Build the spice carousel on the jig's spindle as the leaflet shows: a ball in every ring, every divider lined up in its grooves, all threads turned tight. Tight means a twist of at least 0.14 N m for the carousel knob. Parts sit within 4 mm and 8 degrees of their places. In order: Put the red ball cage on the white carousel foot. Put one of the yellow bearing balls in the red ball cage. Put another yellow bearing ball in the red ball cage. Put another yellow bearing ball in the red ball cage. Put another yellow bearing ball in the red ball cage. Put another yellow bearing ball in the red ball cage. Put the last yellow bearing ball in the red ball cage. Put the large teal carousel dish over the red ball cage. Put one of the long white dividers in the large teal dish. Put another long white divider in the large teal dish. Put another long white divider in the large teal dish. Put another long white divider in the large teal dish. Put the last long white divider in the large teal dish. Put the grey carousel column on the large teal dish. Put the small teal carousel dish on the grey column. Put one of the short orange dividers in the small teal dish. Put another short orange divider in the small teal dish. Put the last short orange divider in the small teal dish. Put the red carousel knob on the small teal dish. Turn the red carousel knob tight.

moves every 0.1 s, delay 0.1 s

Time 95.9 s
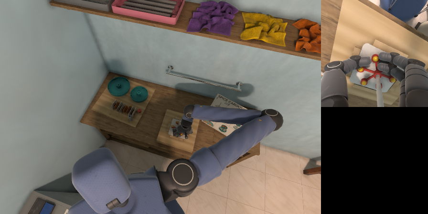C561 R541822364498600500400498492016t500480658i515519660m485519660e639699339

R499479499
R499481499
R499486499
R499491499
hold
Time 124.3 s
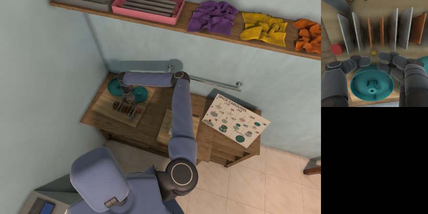C561 R430828440499600501414498552015t500480658i515518661m485518660e527706408

R500503499
R500504499
R500504499
R500504498
R500504498
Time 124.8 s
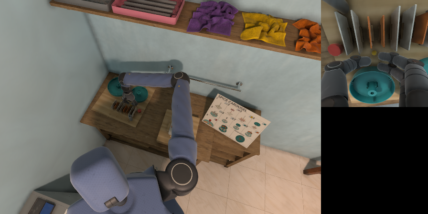C561 R430831440499600501414498552015t500480658i515518661m485518660e527707407

R500504499
R499503499
R499503499
R499504499
R500504499
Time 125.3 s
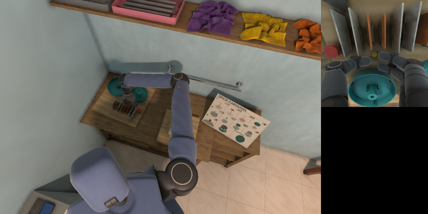C561 R430834440499600501414499552015t500480658i515518661m485518660e527709407

R500503499
R500503499
R499504499
R499504499
R499504499
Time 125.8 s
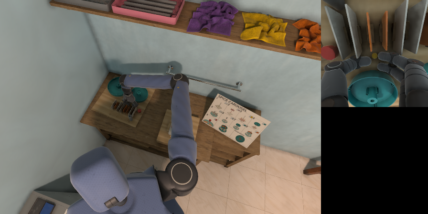C561 R430837440499600501414499552015t500480658i515518661m485518660e526711407

R500504499
R500504499
R500504499
R500503499
R501501498
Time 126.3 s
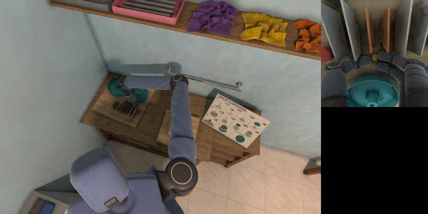C561 R430840440499600500414499552015t500480658i515518661m485518660e526713407

R503499497e502499500
R505499497
R505499497
R505499497
R504499498
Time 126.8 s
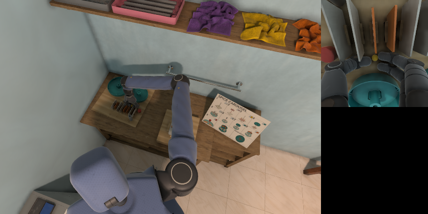C561 R433840439499600501414498552015t500481658i515518661m485518660e528712407

R504499498
R504498497
R504499497
R504499498
R503501498
